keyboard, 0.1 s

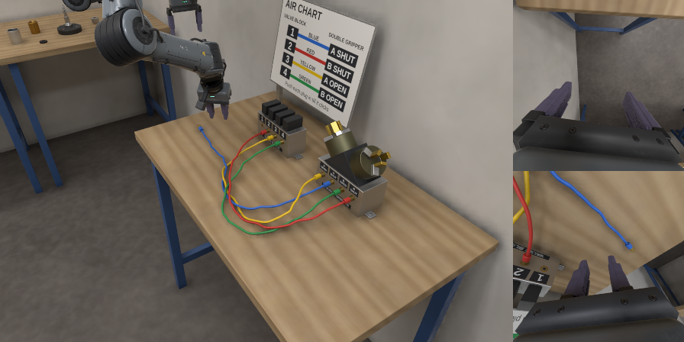R -128 647 1161, 6 94 34, -99 0 17, 36. L -271 495 1540, 0 100 0, -91 0 -41, 94. Base. Camera 747, 0 61 80, 100 1 0

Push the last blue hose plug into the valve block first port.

R> a8 f2 w4 q4
